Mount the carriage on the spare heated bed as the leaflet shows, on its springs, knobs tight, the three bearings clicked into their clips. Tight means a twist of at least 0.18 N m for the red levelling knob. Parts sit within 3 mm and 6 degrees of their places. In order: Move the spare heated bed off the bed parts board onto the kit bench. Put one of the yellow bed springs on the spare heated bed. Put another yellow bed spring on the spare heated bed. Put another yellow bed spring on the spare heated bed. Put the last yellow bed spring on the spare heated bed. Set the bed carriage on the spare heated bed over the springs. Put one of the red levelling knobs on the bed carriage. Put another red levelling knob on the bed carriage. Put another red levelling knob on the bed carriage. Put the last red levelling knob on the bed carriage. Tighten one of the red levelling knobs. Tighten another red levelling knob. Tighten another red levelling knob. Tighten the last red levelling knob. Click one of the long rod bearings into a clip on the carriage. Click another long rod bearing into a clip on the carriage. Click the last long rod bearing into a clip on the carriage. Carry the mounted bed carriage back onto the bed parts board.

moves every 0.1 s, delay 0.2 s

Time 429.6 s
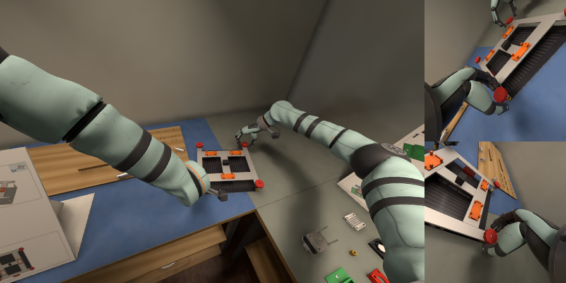C542 R546609371500600500402500522039t513514604i520564605m505565605e599559302 L497609314501600500507500400038t513486604i520435605m505435605e451509278 E488530

hold
hold
hold
hold
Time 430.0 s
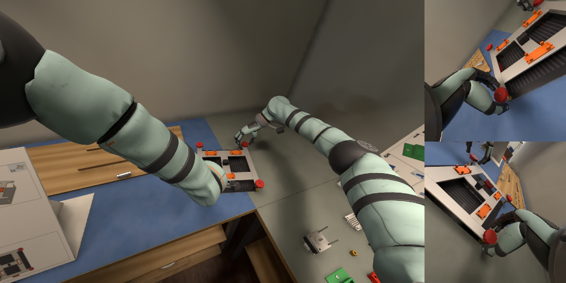C542 R546609371499600501400499494039t513514604i520564605m505565605e591561305 L497609314500600500534500406038t513486604i520435605m505435605e460508276 E488530

R500499498t500502500i500499500m500498500 L500499499t500498500i500501500m500502500
R501499498t500505500i500495500m500495500 L501500499t500495500i500505500m500505500
R501498498500501500500t500505500m500495500 L501499499500501500500t500495500
R500498498500502500500t500505500i500495500m500495500 L500498499500502500500t500495500i500505500m500505500
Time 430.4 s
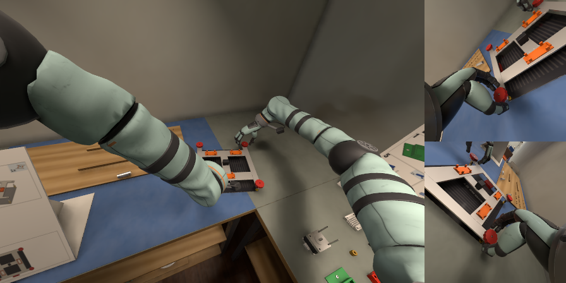C542 R546609371499600500400499494037t513514604i520564605m505565605e591561305 L498609314500600500533500406037t513485604i520436605m505436605e460508276 E488530

R499498498500503499500t500504500i500496500m500495500 L500498499500503499500t500496500i500505500m500505500
R499498498500505499500t500501500i500499500m500499500 L500499499500505499500t500499500i500501500m500501500
R500498498500512500500t500503500i500498500m500498499 L499499499500512500500t500493498i499503499m500503498
R500498498500521500500t501510498i499496499m500495498 L499499498501521500500t501487497i499505499m500506498
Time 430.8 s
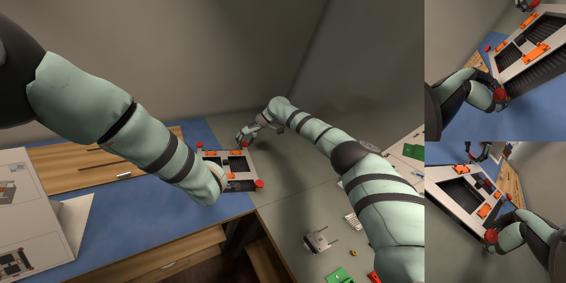C542 R546609370500600500400500498027t513519604i520559605m505559606e592561305 L498609314500600500530500405027t513481605i520441605m505441606e459508277 E488530

R500498498500534500500t501515496i499493498m500492497 L499499498500533500500t501485496i499506499m500506498
R500498499500545500500t502514496 L499498499500542500500t501485496i499507498m500508498
R499498499501550500500t502515496i499491498m500491497e521477488 L498498499500546500500i499508498e455510504
R498498498501550500500 L498499499500547499500t500486496
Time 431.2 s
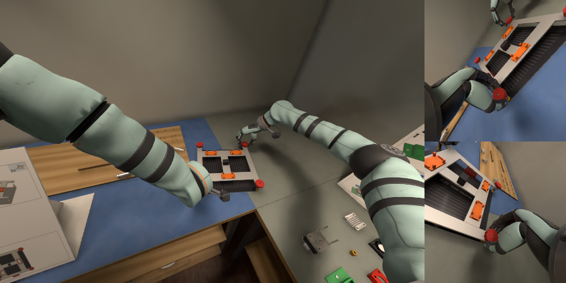C542 R546609370501600500407501538024t512522604i520558605m505559605e600559300 L498609314499600500491500400024t514478604i520442605m505441605e450509279 E488530

R499498497500550501500 L498499499500547499500
R499498498500550501500 L498498499500547499500
R499498499501550500500 L499498499500547499500
R499498499501550500500t503513497i499493499m500492498 L500498499500548500500
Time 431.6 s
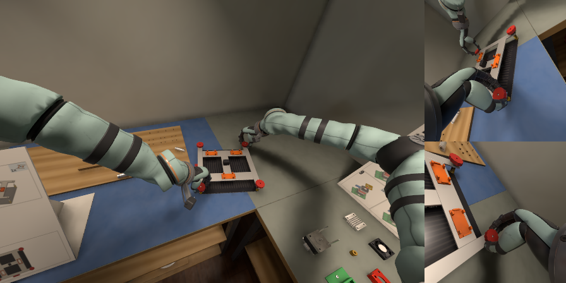C542 R546609370500600499459501591024t511521604i520557605m505558605e607549297 L498609314500600500428500431024t514478604i520442605m505442605e434512279 E488530

R498497499501550499500 L499498500500547500500e522504505
R498498499500550499500t504512497i499494498m500493498 L499498500499547500500
R498498499500551499500t504511497 L499498499499547500500t498485496e510524513
R498498499500549499500t504509498i498496498m500495498 L499498499500546500500e504528513
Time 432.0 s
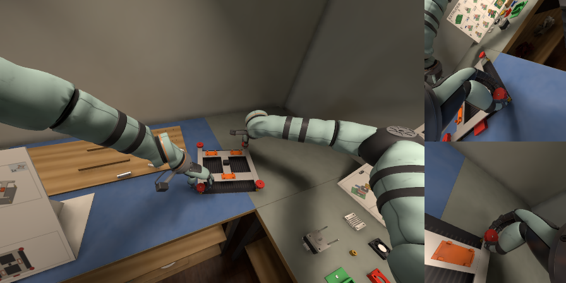C542 R546609371499600500533501595024t511521604i521557606m505558605e599548302 L498609314500600500400500495024t514479604i520443605m505442605e441510279 E488530

R497497499500541498500t503508498i498496499 L498499499500539500500
R498497498500532498500t504512497i499495499m500494498 L499498499500530500500
R499497498500518499500t504515497i499493499m499492498 L500498499500516500500
R499497498500507499500t504516496
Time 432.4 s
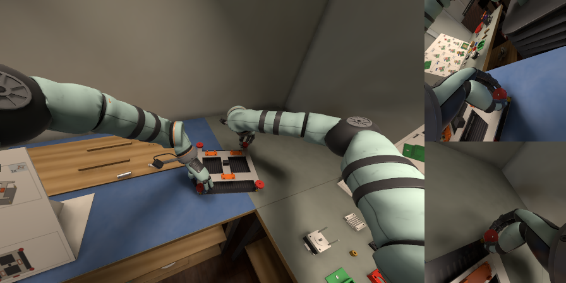C542 R546609371499600501584500554025t512521604i520557605m506558605e583547309 L498609314500600500417500556024t514479604i520443605m505442605e445520283 E488530

Rm499491497 L500498498500501501500
Rt504513497m500492498
Rt504510497i499494498m500493498 Lt497485496i499506499
Rt504509498m500494498
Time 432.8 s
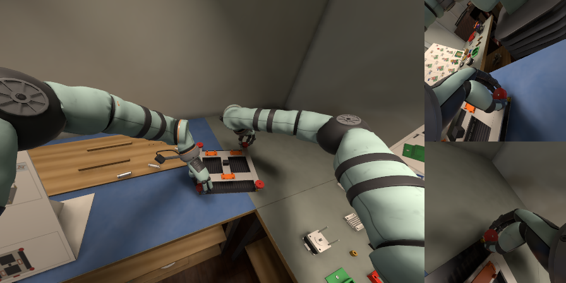C542 R546609370500600501590500544024t512522604i520557605m505558605e579547310 L498609314500600500422500563024t514479604i520443605m505442605e447522284 E488530

Rt504508498i499495498m500495498
R499497498500499500500t502504499i499498499m500497499 Lt498493498i500503499m500503499
R499497498500498500500t500501500i500500501m500500501 L500498498501498499500t501500500i500500499m500501500
R499498498500485500500t500499500i500501500m500501500 L500498498501485499500t500501500i500499500m500499500
R499498498500464500500t500499500i500501500m500501500 L500498498500465500500t500501500i500498500m500498500
R500498498500449500500t500498500i500502500m500502500e542505485 L500498499500452500500t500501500i500498500m500497500
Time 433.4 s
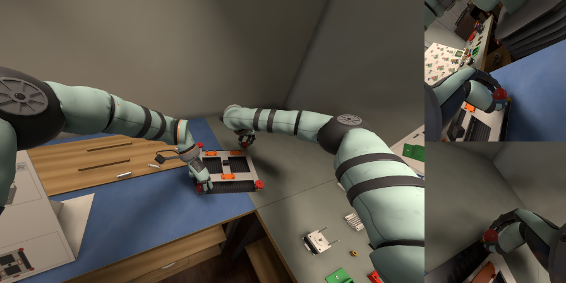C542 R546609370500600501589500546026t512521604i520558605m505559606e579547310 L498609314500600500421500562025t514480604i520442605m505442605e446521284 E488530

R500498498500444501500t499497500i500502500m500503500 L499498499500447500500t500502500i500497500m500497500
R500498498500444501500t500492500i500508500m500507500 L499499498500446500500t500507500i500493500m500493500
R500498499500444501500m500506499 L499499498500447499500t499507500
R500498499500445501500i499505500 L498498499500448500500t499505500i500495500m501495500
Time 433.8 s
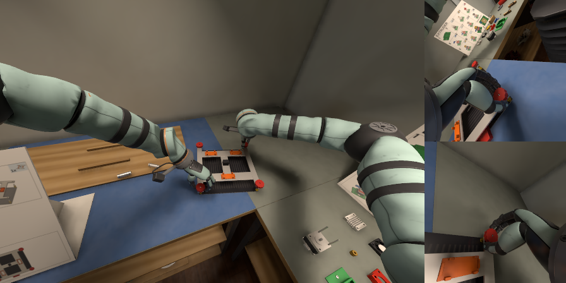C542 R546609370500600500540500592030t512519604i521561606m505562606e595548304 L498609314500600500400500502030t514482604i520440605m505439605e439513280 E488530

R500498500500448501500 L498499499500451500500
R500498500501451501500 L499499499501453500500
R500498500501451501500 L499499498501452500500e524497501
R500498500500451501500 L500499498500453501500
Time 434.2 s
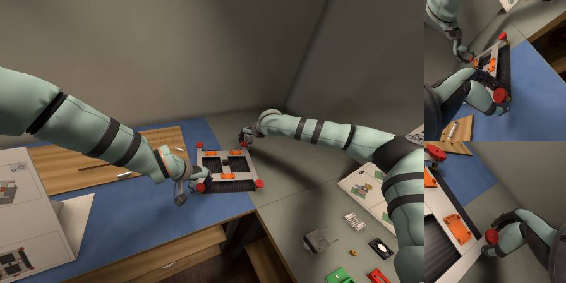C542 R546609370501600499460501592043t512512604i520567606m505567605e606550298 L498609315500600499428500431042t513489604i520433605m505433605e437509278 E488530

R500498499500456502500 L501498498501458501500
R499498498500464502500 L500498498501467501500
R498498499500480501500 L499499499501481500500
R497498499500493500500 L499499499
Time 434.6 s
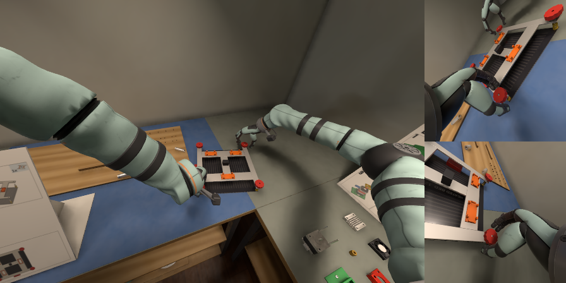C542 R546609371500600500410500543044t512512604i520567606m505568605e603557299 L498609314500600499489500401043t513489604i520433605m506433605e450507277 E488530

R498498498500499499500
hold
hold
hold
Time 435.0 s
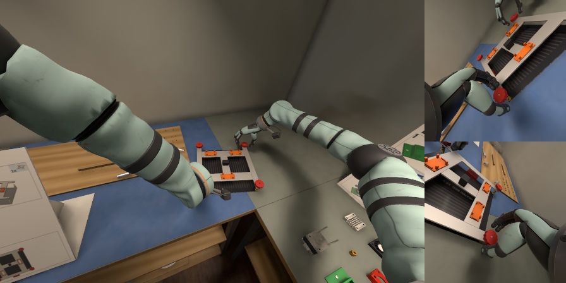C542 R545609371499600500403499525044t512511604i520567606m505568605e600559301 L498609314500600500506500400043t513489604i520433605m506433605e455506276 E488530

R500499499
R500499499
hold
hold
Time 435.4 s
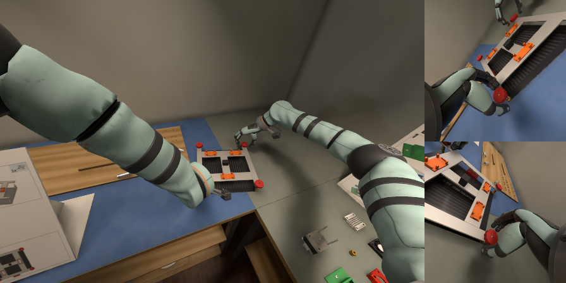C542 R546609371500600500403499526044t512511604i520567606m505568605e600559301 L498609314500600500505500400043t513489604i520433605m506433605e455506276 E488530

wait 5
R500497499500515500500t501506500i500495500m501495500 L500499498500507500500t500494500i500505500m500505500
R501497498500527500500t501511500i500489500m501490500e515487492 L500499498500514500500t500489500i500510500m500511500
R500497497500519500500t500512500i500488500m500488500 L499498498500510500500t500488500i500512500m500512500
R499497498t500511500i500488500m500488500 L499498499t500489500i500511500m500511500
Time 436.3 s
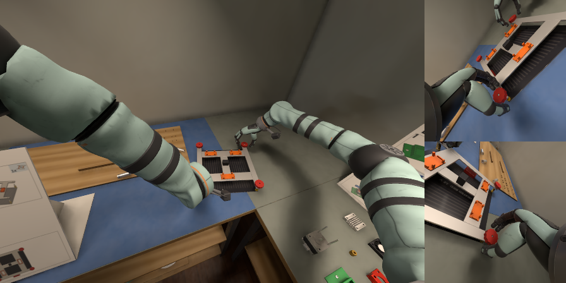C542 R546609371500600500406500535042t512512604i520567606m505567605e601559300 L498609314500600500501500400041t513488604i520434605m506434605e454507276 E488530

R500498499500501500500t500500499i500499499m500500499 L500499499500501500500t500499499i500499500m500501499
Rt501512496i499495497m500496497 Lt501487496i499503498m499505497
Rt503524491i498489496m499491495 Lt502475490i498509496m499510494
Rt503529489i498485495m499487495 Lt503471489i498513496m499513494
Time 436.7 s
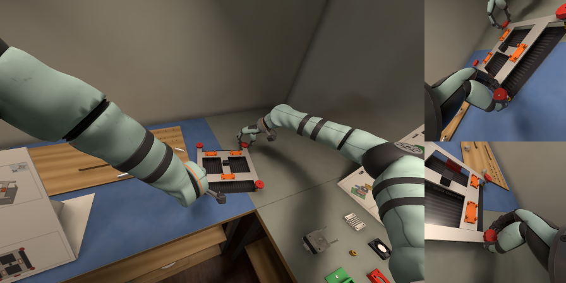C542 R546609371500600500413500550026t513520605i520558606m506558606e604555298 L498609315500600500492500400025t513481605i521443606m506442606e452507277 E488530

R499497499501501500500t503526490 L499498499t503471488i498515496m500516494
R499497499501503500500t503528489i498483495m500485495 L499498499500502500500m500516494
R499497498500509500500 L499498499500509500500
R499497498500517500500 L499498499500517500500
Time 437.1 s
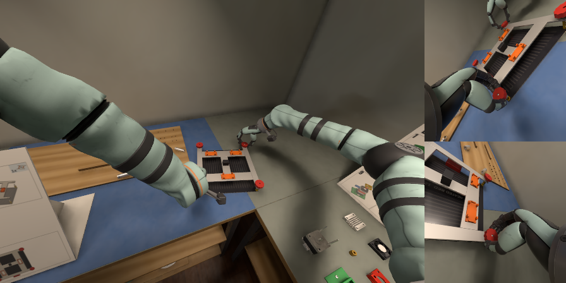C542 R546609371500600500414500551023t513523604i520558605m505558605e604555298 L498609314500600500491500400023t513478604i520442605m505442605e451507277 E488530

R499498499500521500500 L499498498500520500500
R499498499500522500500t507529488m499485494 L499498498500520499500e482505502
R500498499500522500500 L499498499500520499500
R500497498500522500500 L499499498500520500500t498472488i498516495
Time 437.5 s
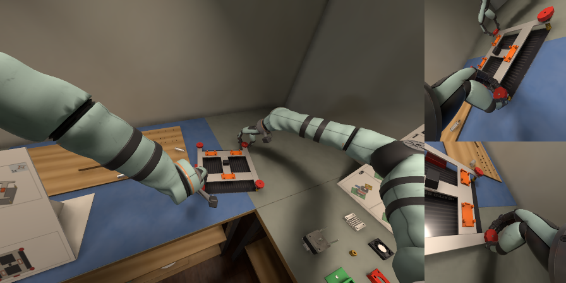C542 R546609371500600500427500568022t509522604i521556605m506558605e606552297 L498609314499600500471500404022t516477604i520442605m505443605e445509278 E488530

R500497498500522500500 L499498498500520500500
R499498499500522500500 L499498498500520500500
R499498499500522500500t509529488 L499498498500520500500
R499498499500521500500 L499498498500520500500
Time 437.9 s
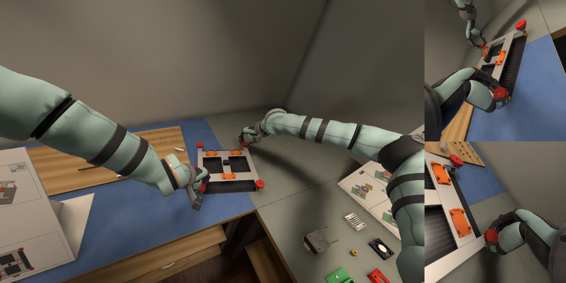C542 R546609370500600500453500588022t510522604i522556605m506558605e607548296 L498609314500600500444500417022t517477604i520442605m505443605e438509278 E488530

R500497499500517500500 L499499498500516500500t496472489
R499497499500512500500 L499498498499511500500
R499498499500510500500 L499498498499509500500
R500498499500510500500t509530487i496485495 L500498498500509500500
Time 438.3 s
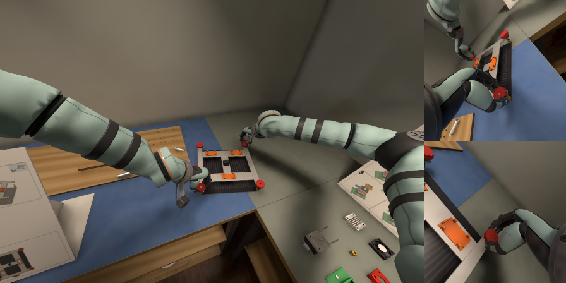C542 R546609370499600500481500598022t511522604i522556605m506557605e605547298 L498609314500600501423500436022t517477604i520442605m505443605e436510278 E488530

R500497499500509499500 L500498498500509499500
R500497499500509499500 L499499498500508500500
R499498499500510500500 L499498498500508500500t495472488m500514494
R499498499500510500500t510531487 L499498497500509500500
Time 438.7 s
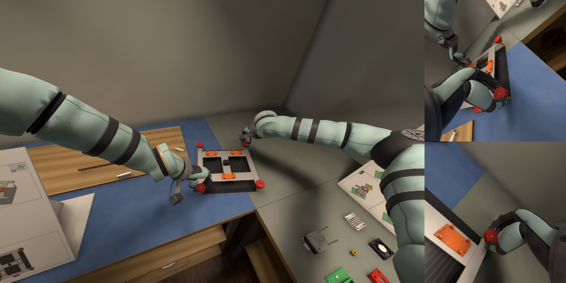C542 R546609370500600500494500600023t511522604i521556605m506557605e603547299 L498609314500600500415500447022t516477604i520442605m505443605e436510278 E488530

R499497499500510500500 L499499498500509500500
R500497499500510500500 L499498498500509500500
R500498499500509500500 L499498498500509500500
R499498499500509500500 L500499498500509500500
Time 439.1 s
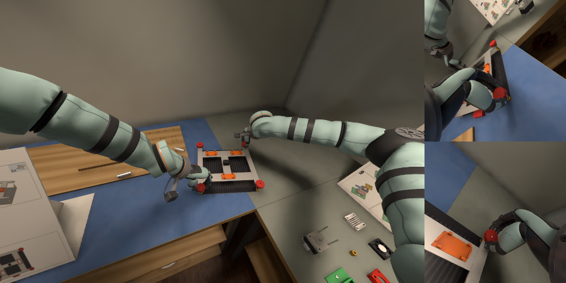C542 R546609370500600500509500600023t511521604i520556605m506557605e601547300 L498609314500600500409500458022t514477604i520442605m505442605e437510278 E488530

R499498499500510500500 L500498498500509500500
R499498499500510500500e490497506 L499498498500509500500
R499498499500510500500t511531487 L499499498500509500500
R499498499500510500500 L500498498500509500500
